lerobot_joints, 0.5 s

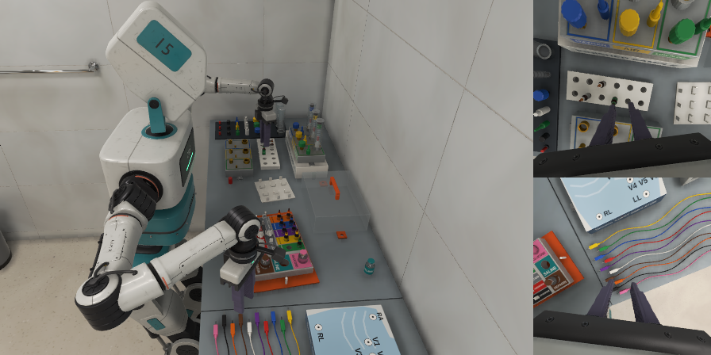R joints 127 84 -113 122 -79 99 -116, 340 -379 168, 0 0 -100, -43 -90 0, 39. L joints 85 91 -84 97 -90 91 -150, 366 539 94, 0 0 -100, 41 -91 0, 29. Torso joints 344. Base. Camera 398 -1009 994, -1 82 -58, 100 3 2
{"right_j1.pos": 127.0, "right_j2.pos": 83.5, "right_j3.pos": -113.2, "right_j4.pos": 121.9, "right_j5.pos": -79.3, "right_j6.pos": 99.5, "right_j7.pos": -116.3, "right_grip.pos": 30, "left_j1.pos": 84.9, "left_j2.pos": 90.8, "left_j3.pos": -84.1, "left_j4.pos": 97.0, "left_j5.pos": -89.8, "left_j6.pos": 90.8, "left_j7.pos": -149.8, "left_grip.pos": 23, "t1.pos": 343.9, "forward.pos": 0.0, "left.pos": 0.0, "turn_left.pos": 0.0}

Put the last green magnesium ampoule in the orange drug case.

{"right_j1.pos": 127.0, "right_j2.pos": 83.5, "right_j3.pos": -113.2, "right_j4.pos": 121.9, "right_j5.pos": -79.3, "right_j6.pos": 99.5, "right_j7.pos": -116.3, "right_grip.pos": 30, "left_j1.pos": 84.3, "left_j2.pos": 91.8, "left_j3.pos": -83.8, "left_j4.pos": 93.9, "left_j5.pos": -89.8, "left_j6.pos": 90.5, "left_j7.pos": -155.7, "left_grip.pos": 23, "t1.pos": 343.9, "forward.pos": -0.1, "left.pos": 0.0, "turn_left.pos": 0.0}
